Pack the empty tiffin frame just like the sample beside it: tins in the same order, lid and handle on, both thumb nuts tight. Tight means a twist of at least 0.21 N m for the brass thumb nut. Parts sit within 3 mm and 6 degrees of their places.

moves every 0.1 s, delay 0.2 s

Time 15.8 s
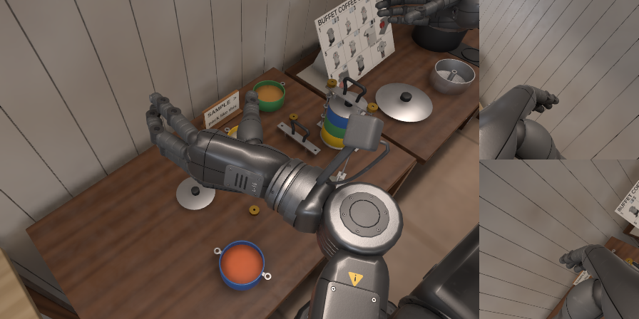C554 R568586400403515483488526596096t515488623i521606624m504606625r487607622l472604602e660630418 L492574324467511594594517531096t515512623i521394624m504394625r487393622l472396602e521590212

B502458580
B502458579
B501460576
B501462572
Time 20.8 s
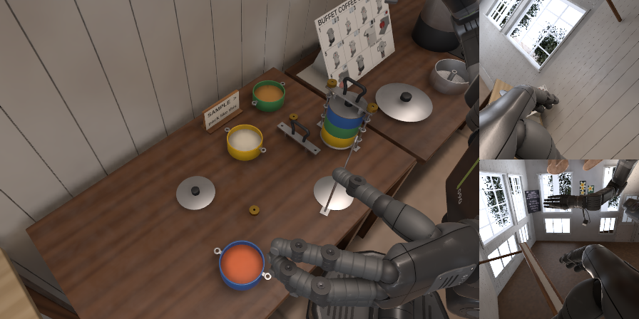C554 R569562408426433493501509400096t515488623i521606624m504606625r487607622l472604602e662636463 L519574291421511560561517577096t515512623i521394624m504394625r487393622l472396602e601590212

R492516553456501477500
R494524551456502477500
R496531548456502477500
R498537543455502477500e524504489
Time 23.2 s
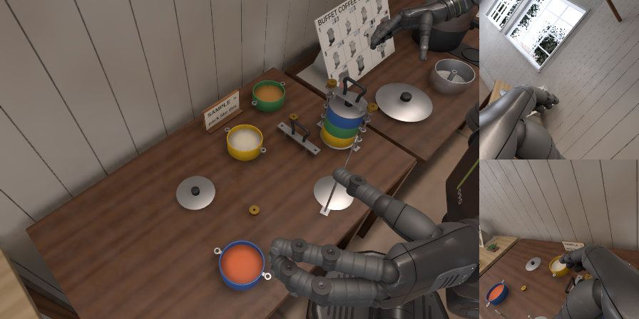C554 R598632430458551425415506552096t515488623i521606624m504606625r487607622l472604602e706643433 L519574291421511560561517577096t515512623i521394624m504394625r487393622l472396602e601590212

R507498491492497497500
R505498494494498498500
R503498496496499498500
hold
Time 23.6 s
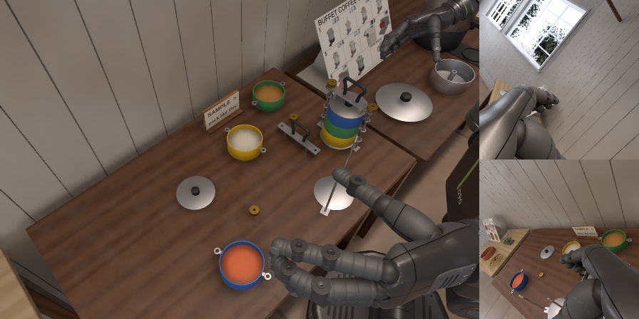C554 R603631425464541416413517546096t515488623i521606624m504606625r487607622l472604602e708642431 L519574291421511560561517577096t515512623i521394624m504394625r487393622l472396602e601590212

hold
hold
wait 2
R497499500
hold
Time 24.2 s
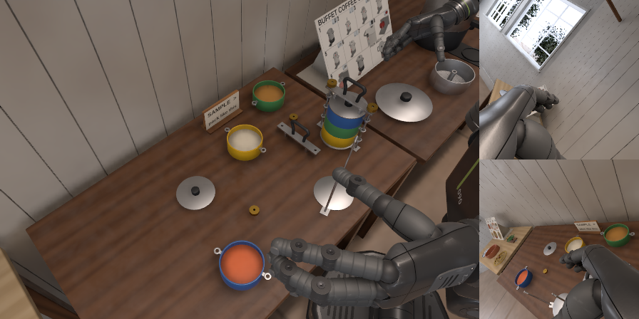C554 R603631424465539415413520545096t515488623i521606624m504606625r487607622l472604602e708642430 L519574291421511560561517577096t515512623i521394624m504394625r487393622l472396602e601590212

hold
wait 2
L498500497
L496501492500499498500
L493503484500497497500
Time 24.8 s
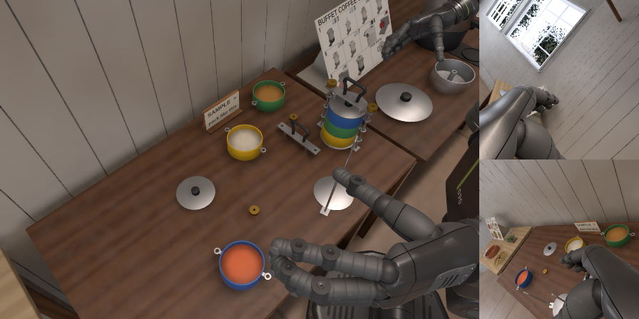C554 R603631424465539415413520545096t515488623i521606624m504606625r487607622l472604602e708642431 L519574291421511560561517577096t515512623i521394624m504394625r487393622l472396602e601590212

L491506475499496495500e504512491
L489509467499495493500e506517488
L487512462500495490500e504522485
L486518459500497488500e502527485
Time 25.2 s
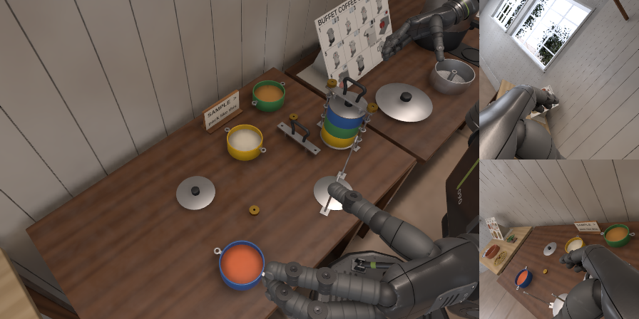C554 R603631425465539415413520545096t515488623i521606624m504606625r487607622l472604602e708642431 L516576283419516557559515580096t515512623i521394624m504394625r487393622l472396602e602595208

L485524458499499486500e501532483
L484531460499501485500e497535484
L483537466499504483500e492537486
L484542474498509482500e489539488
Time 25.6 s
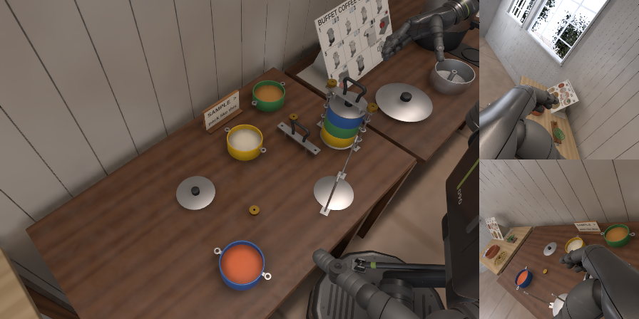C554 R603631424465539415413519545096t515488623i521606624m504606625r487607622l472604602e708642431 L511585266422531554558505581096t515512623i521394624m504394625r487393622l472396602e601608201

L484546485497514482500e485540491
L485547497497519483500e479539495
R499500500 L486548509496523484500e472538499
L488544521495528487500e469534502
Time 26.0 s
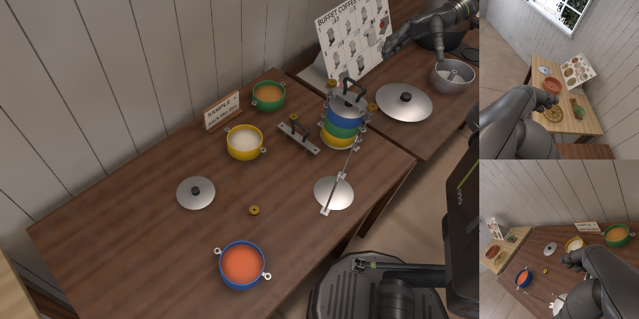C554 R603631424465539415413519545096t515488623i521606624m504606625r487607622l472604602e708642431 L506604257441550564570491571096t515512623i521394624m504394625r487393622l472396602e594625197

L491540533494532490500e465529507
L495534541494535493500e462525511
L498528547494537495500e459520515
L501522550493538498500e460510518
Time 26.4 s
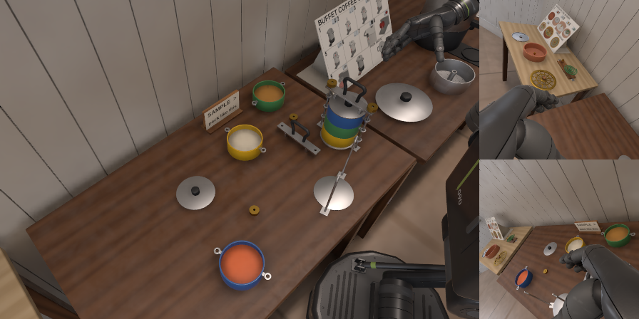C554 R603631424465539415413520545096t515488623i521606624m504606625r487607622l472604602e708641431 L503622267481562576590481538096t515512623i521394624m504394625r487393622l472396602e580638200

L504515549493537501500e464503519
L508511548494536503500e464498522
L510508545494534505500e468495522
L510506541494531506500e471492522
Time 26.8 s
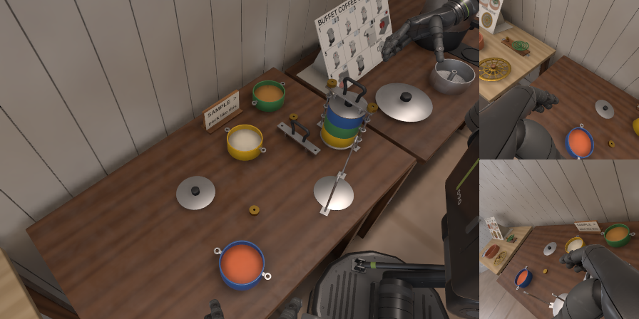C554 R603631424465539415413520545096t515488623i521606624m504606625r487607622l472604602e708642431 L506631287523569569597480488096t515512623i521394624m504394625r487393622l472396602e564640209

L510502536495528506500e475488521
L509501530496525505500e479488519
L508500524497521505500e484488516
L507500519497517504500e487489514
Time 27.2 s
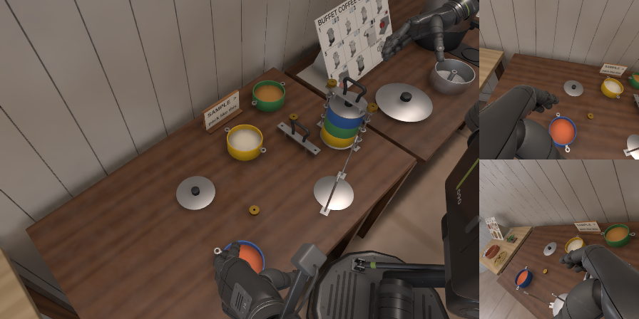C554 R603631424465539415413520545096t515488623i521606624m504606625r487607622l472604602e708642431 L511633302543576548584485449096t515512623i521394624m504394625r487393622l472396602e553636218

L505500515497513503500e491490511
L503500509498508502500e494492508
L502499505499505502500
hold
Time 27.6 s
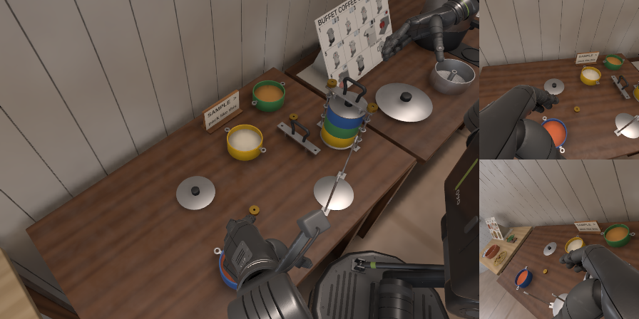C554 R603631424465539415413519545096t515488623i521606624m504606625r487607622l472604602e708642431 L515633309549581534571486431096t515512623i521394624m504394625r487393622l472396602e548632223

hold
hold
hold
hold
L498499500
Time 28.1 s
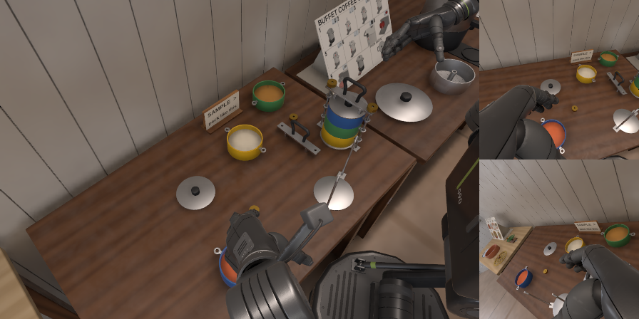C554 R603631424465539415413520545096t515488623i521606624m504606625r487607622l472604602e708642430 L515633310548581532569487429096t515512623i521394624m504394625r487393622l472396602e548632223

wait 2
L498501502501499500500m500501500r500501500
L497506509501497499500t500494501i500506501m500506500r500506500l500504502
L495512517501493499500t500489501i500511501m500512500r500512500l500509504
L493519529502489498500t500488501i500512501m500512500r500512500
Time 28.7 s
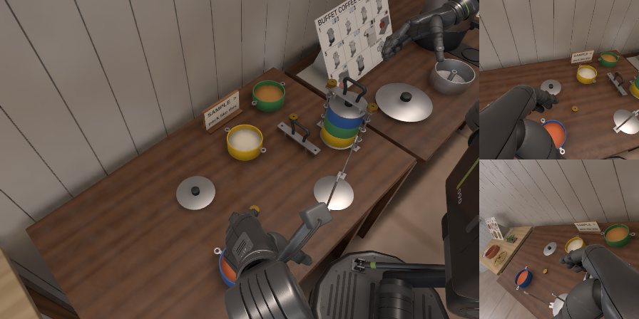C554 R603631424465539415413520545096t515488623i521606624m504606625r487607622l472604602e708642430 L515633311548581534570487430096t515512623i521395624m504394625r487394622l472396602e548632223

L491525539502485498500t500487500i500512500m500512500r500512500
L490529545503483497500t500488500i500511500m500512500r500512500l501505503
L489529547503482497500t500488500i500511500m500512500r500512500l501509503
L489529547503482497500t500487500i500511500m500512500r500512500l501514503e486503519
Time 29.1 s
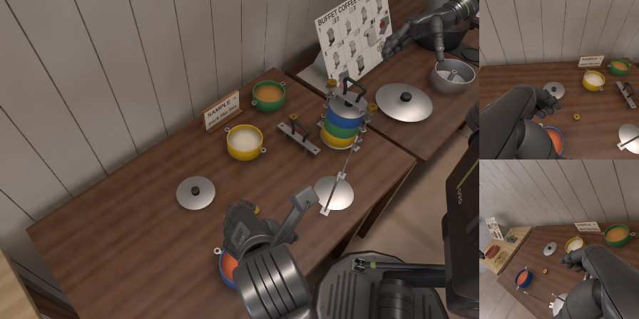C554 R603631424465539415413520545096t515488623i521606624m504606625r487607622l472604602e708642430 L512642324544579543581486442072t515497624i521410626m504409625r488409622l472404606e544634227

L490530547503482498500t500489500i500512500m500512500r500512500l500516501e485501523
L490529546503482498500t500490500i500512500m500512500r500512500l500512500
L490530547503481498500t500491500i500506500m500507500r500505500l500510500
L489530547503481498500t500493500i500506500m500505500r500505500l500505500
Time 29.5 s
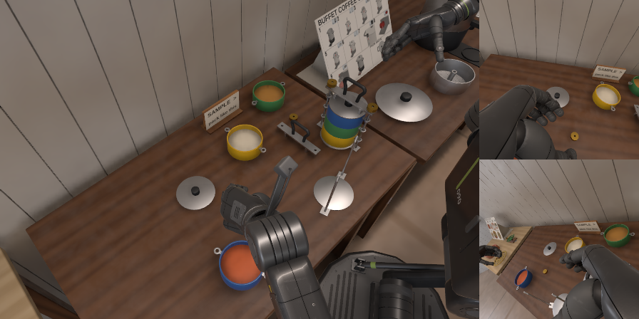C554 R603631424465539415413520545096t515488623i521606624m504606625r487607622l472604602e708642430 L507654344535575556592485463042t515482624i521425626m504425625r488424622l473421609e538636237

L489530546503482498500t500497500m500503500r500503500l500505500
L489530546503482498500t500498499i500503499m500501499
L490530547503481497500t501488497i500508498m500504499
L490529546503481497500t500498500i500502500m500501500e490515552
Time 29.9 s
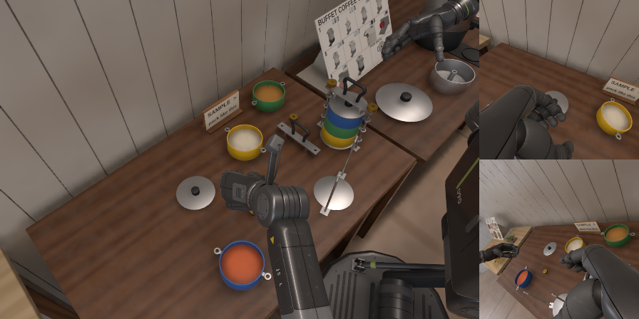C554 R603631424465539415413520545096t515488623i521606624m504606625r487607622l472604602e708642430 L503666364522572566598482487028t515475624i521432626m504432625r488431622l473429609e531641254

L490529546503481498500t500492498i500505499m500503499e494515554
L490529546503482498500t499506502i500496501m500499501e498517556
L490529545503482498500e503518558
L490528542503484498500e507518556
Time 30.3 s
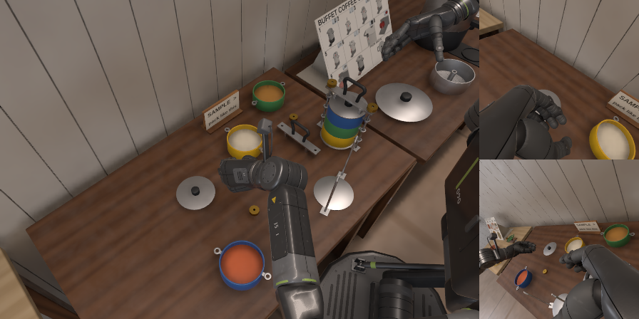C554 R603631425465539415413520545096t515488623i521606624m504606625r487607622l472604602e708642430 L499679384507568573597478511018t515468623i521437624m504434624r488432622l473430609e528647276

L491525539502485499500t500502500e510515552
L492524535502488499500e512513548
L493522532502490499500
L493520528501491499500
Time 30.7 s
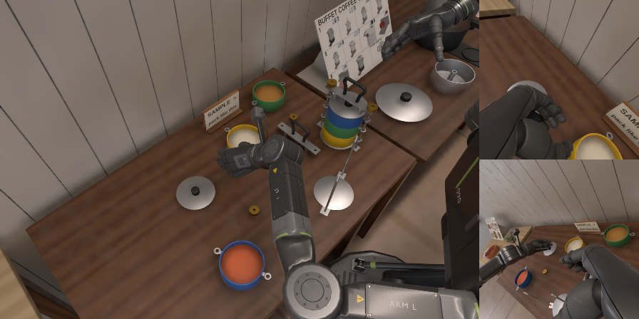C554 R603631425465539415413520545096t515488623i521606624m504606625r487607622l472604602e708642431 L495690402493566575592475531026t515474625i521433625m504433626r488432622l473430609e531654298

L493518526501492499500
L495515521501494499500
L496510514500496500500
L497505506500497500500
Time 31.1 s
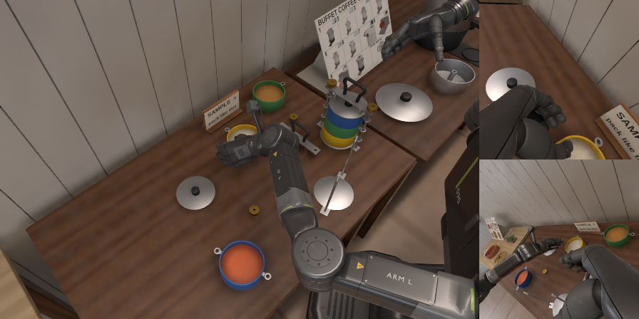C554 R603631425465539415413520545096t515488623i521606624m504606625r487607622l472604602e708642431 L492698415486564575587472540026t515474624i521433625m504433626r488432622l473430609e538658313

hold
hold
hold
hold
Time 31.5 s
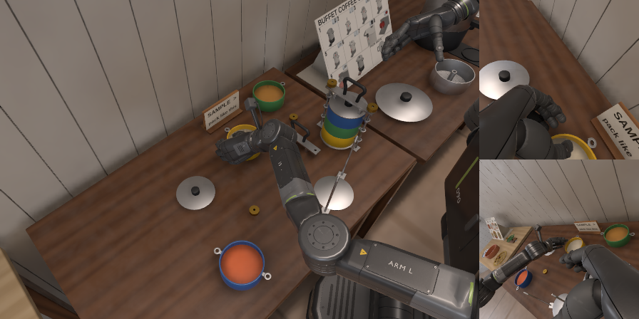C554 R603631424465539415413520545096t515488623i521606624m504606625r487607622l472604602e708642431 L491700417483564575586472543026t515474624i521433625m504433626r488432622l473430609e540658316

hold
hold
L500499498
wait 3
L501506499500501500500
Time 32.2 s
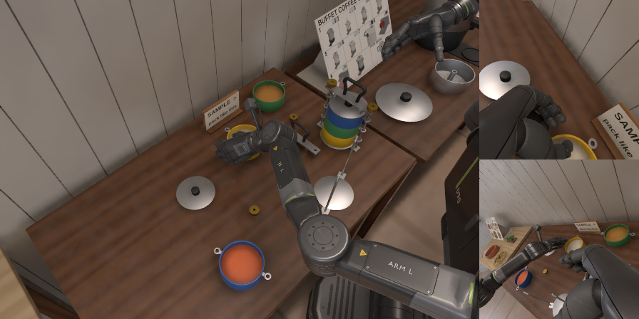C554 R603631425465539415413520545096t515488623i521606624m504606625r487607622l472604602e708642431 L491700417483564575586472543026t515474624i521433625m504433626r488432622l473430609e540658316

L502513499
L501517498
L500516499
L500514499e503503503
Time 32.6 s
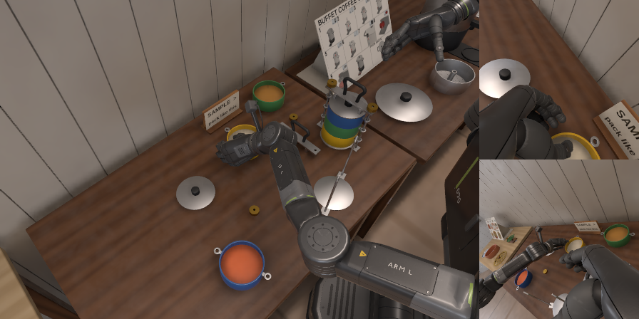C554 R603631425465539415413520545096t515488623i521606624m504606625r487607622l472604602e708642431 L491704417484564575586472542026t515474624i521433625m504433626r488432622l473430609e540661316

L500511499
L500506499
L500502499
hold
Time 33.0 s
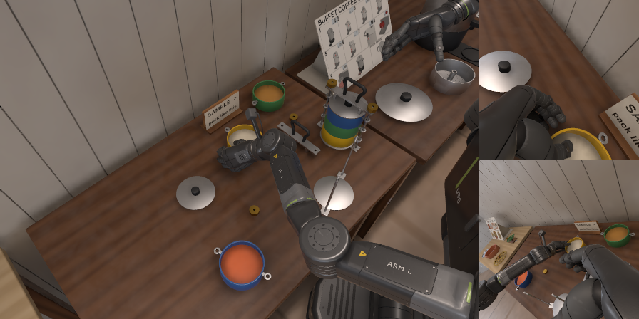C554 R603631425465539415413520545096t515488623i521606624m504606625r487607622l472604602e708642431 L492710417484564575586472542026t515474624i521433625m504433626r488432622l473430609e541662316

hold
Lt500495500i500505500m500506500r500505500l500505500
hold
Li500505500m500506500r500505500l500505500
Lt499496500i500505500m500506500r500505500l500505500
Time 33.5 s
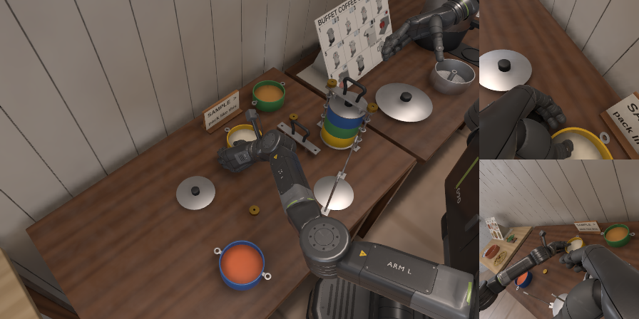C554 R603631425465539415413520545096t515488623i521606624m504606625r487607622l472604602e708642431 L492710417484564575586472542020t516471624i521436625m504437626r488435622l472434609e541662316

Lt499496500i500505500m500506500r500505500l500505500
Lt499496500i500505500m500506500r500505500l500505500
Lt499495500i500506500m500506500r500505500l500505500
Lt499495500i500506500m500501499r500505500l500505500
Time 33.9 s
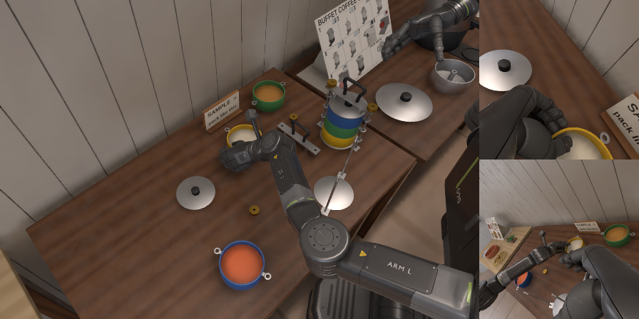C554 R603631425465539415413520545096t515488623i521606624m504606625r487607622l472604602e708642431 L492710417484564575586472542010t516467625i521442626m504443626r488441622l472440609e541662316

Lt499495500i500506500r500505500l500505500
Lt499494500r500505500l500504500
Lt499497499i500502499m500501499r500504500l500503500
Lt500486494i499509496m500505498r500503499l500505500
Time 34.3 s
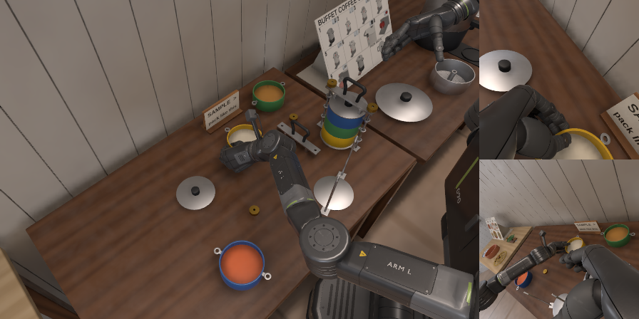C554 R603631424465539415413520545096t515488623i521606624m504606625r487607622l472604602e708642431 L492710417484564575586472542003t516463625i521447626m504444625r487446622l472446609e541662316

Lt502474488i499515493m500508497r501505498
Lt503468484i498518492m501509496r501506497
Lt503467483i498518491m501509496
hold
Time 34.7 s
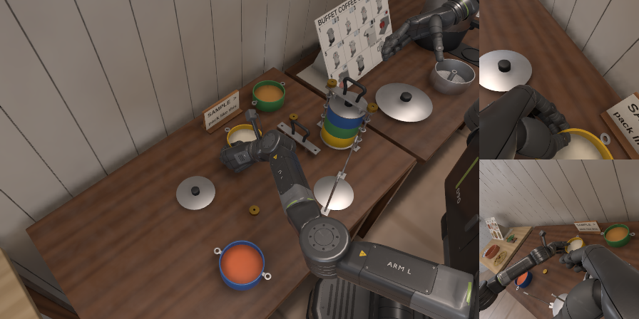C554 R603631425465539415413520545096t515488623i521606624m504606625r487607622l472604602e708642431 L492710417484564575586473542000t516461624i523449625m504446625r487448622l472450609e541662316

hold
L500500499500500499500t504467483
hold
L500499499
L500494499
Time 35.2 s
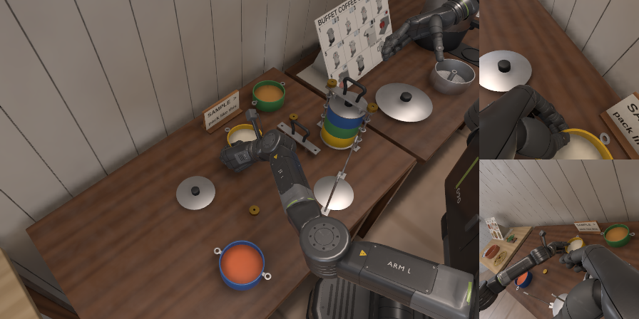C554 R603631425465539415413520545096t515488623i521606624m504606625r487607622l472604602e708642431 L492710417484564575586473542000t515461624i520449625m504446625r487448622l472451609e541662316

L500486499
L501475498501502499500
L505465496501504499500
L511462493501508499500
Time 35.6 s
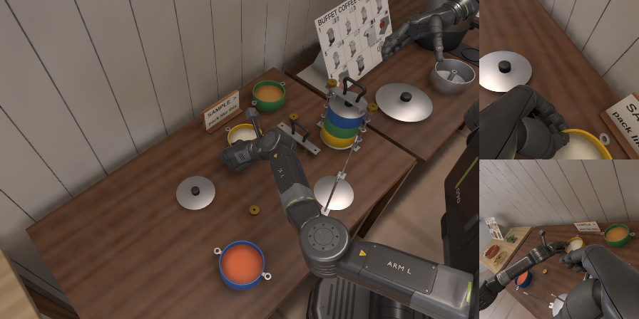C554 R603631425465539415413520545096t515488623i521606624m504606625r487607622l472604602e708642431 L492707417484565575586473542000t514461624i519449625m504446625r487448622l472451609e540660315

L518468491500512500500e486485477
L519476490500513500500e487487478
L515483493500511499500
L509490495501507499500t507467483r501506497
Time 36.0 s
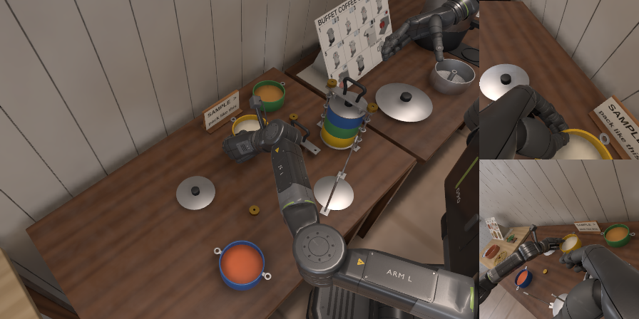C554 R603631425465539415413520545096t515488623i521606624m504606625r487607622l472604602e708642431 L498693414494565576591473531000t514461624i519449625m504446625r487448622l472451609e535654306

L504494498501503499500
hold
hold
hold
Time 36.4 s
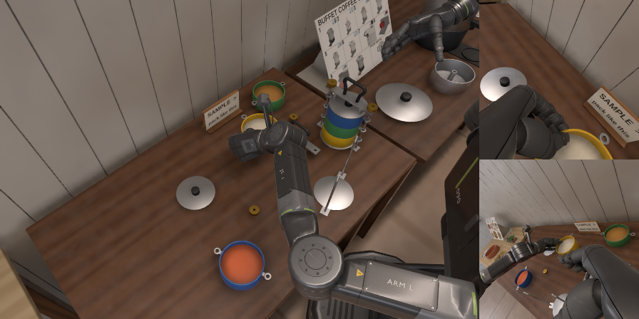C554 R603631425465539415413520545096t515488623i521606624m504606625r487607622l472604602e708642431 L501690413500565576593472523000t515461624i519449625m504446625r487448621l472451609e533654304

L507492496501505499500
L515484493501510499500
L522476489500515499500
L527473488500518499500
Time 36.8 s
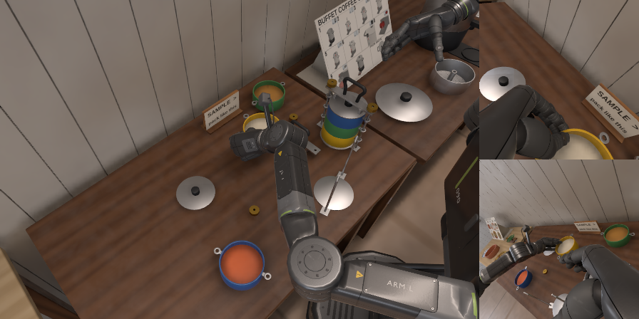C554 R603631425465539415413520545096t515488623i521606624m504606625r487607622l472604602e708642431 L504687412506564576594472517000t515461624i519449625m504446625r487448621l472451609e532653301

L529471487500520499500e493485478
L529471488501520499500e494483480
L529470488501520499500
L530471488500520499500
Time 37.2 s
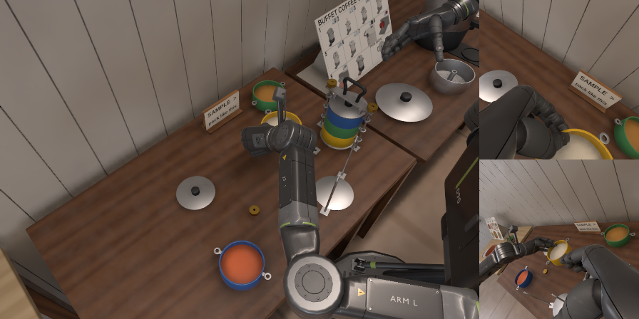C554 R603631424465539415413520545096t515488623i521606624m504606625r487607622l472604602e708642431 L517676407526564572596472491000t515461624i519449625m504446625r487449621l472451609e529647291

L530472488500520499500
L530474488500520499500
L529477489500521499500
L529480489501520499500
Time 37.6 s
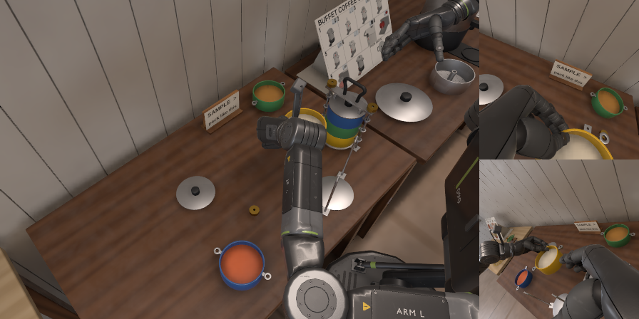C554 R603631425465539415413520545096t515488623i521606624m504606625r487607622l472604602e708642430 L530665402545564562589472465000t515461624i519449625m504446625r487449621l472451609e528643285

L529484489501520499500
L529489489500520500500e500499498
L529493490500520500500e500501501
L528496491501520499500t508467483r501505498e500505502
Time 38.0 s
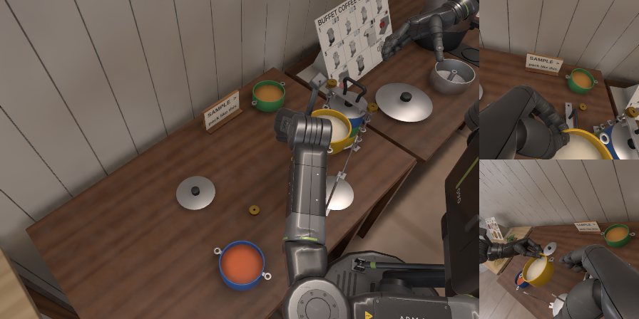C554 R603631425465539415413520545096t515488623i521606624m504606625r487607622l472604602e708642430 L543659398561564547575472440000t515461624i519449625m505446625r487449621l472451609e528642283

L528503491501520499500
L526508491501519499500
L518516494500513499500
L508521497
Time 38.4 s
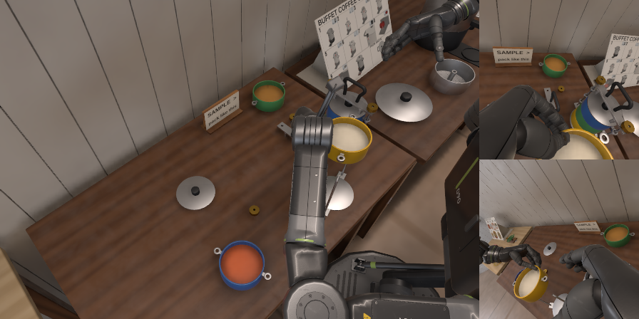C554 R603631425465539415413520545096t515488623i521606624m504606625r487607622l472604602e708642431 L556660393571564529556474421000t515461624i519449625m505447625r487449621l472451609e528646284

L502521498
L500516498
L499509499499501500500
hold
